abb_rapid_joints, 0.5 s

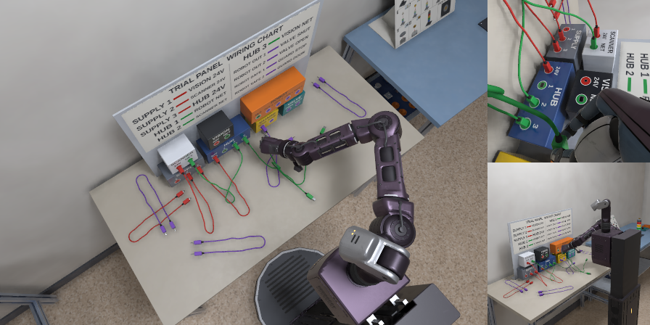R joints 97 45 -122 113 12 -43 36, 571 -130 163, 66 -33 -67, 46 89 1, 4, tips 13 26 104, 14 48 106, 5 38 52, -8 35 47, -18 35 43. Torso joints 731. Base. Camera 153 259 1322, 32 -22 -92, -58 -81 -1
MoveAbsJ [96.5,45.1,-122.2,113.1,12.0,-43.4,35.8], vmax, fine, tool0;
g_MoveTo 4.2;
Set_thumb [12.6,26.3,104.4];
Set_index [14.1,47.8,105.7];
Set_middle [5.2,38.3,52.5];
Set_ring [-8.4,34.9,47.5];
Set_little [-18.0,34.8,43.2];
Set_torso [730.6];
Set_base [0.0,0.0,0.0];

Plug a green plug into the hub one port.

MoveAbsJ [84.4,31.6,-118.5,94.4,0.8,-23.1,34.7], vmax, fine, tool0;
g_MoveTo 0.0;
Set_thumb [13.6,38.0,100.5];
Set_index [15.4,36.7,101.3];
Set_middle [5.2,38.3,52.3];
Set_ring [-8.5,35.1,47.2];
Set_little [-17.7,34.8,43.2];
Set_torso [731.9];
Set_base [0.1,0.1,0.0];
